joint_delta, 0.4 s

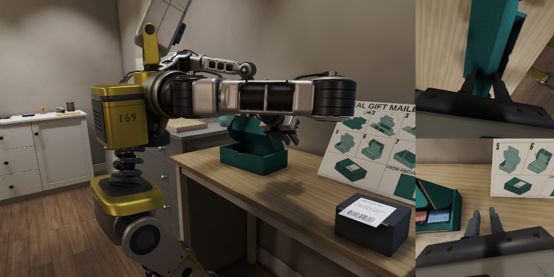R joints 89 59 -98 136 -142 73 71, 449 -176 151, 71 7 -70, 22 -97 13, 21. L joints 113 22 -111 87 -68 79 -24, 478 84 182, 1 0 -100, -99 -13 -1, 35. Torso joints 359. Base. Camera -278 -805 386, 52 83 -23, 84 -54 -4

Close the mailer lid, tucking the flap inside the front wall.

R497746457537457328206503 L550522430714321370710499 T497 B500500500
